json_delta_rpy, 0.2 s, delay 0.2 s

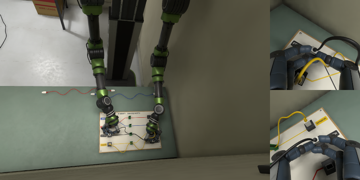R 672 -115 41, 70 -10 -71, -36 -91 -23, 0, tips 0 -9 128, 12 16 132, -12 -2 126. L 733 176 42, 71 13 -69, 37 -90 21, 0, tips 0 9 128, 12 -16 132, -12 2 126. Base. Camera 844 -161 1162, -40 20 -89, 8 98 18

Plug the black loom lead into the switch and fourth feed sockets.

{"right": {"position": {"x": 1.5, "y": 0.8, "z": -3.5}, "rotation": {"roll": 0.4, "pitch": 1.6, "yaw": -0.1}}, "left": {"position": {"x": 1.1, "y": -1.1, "z": -3.4}, "rotation": {"roll": 0.2, "pitch": 1.4, "yaw": 0.1}}}
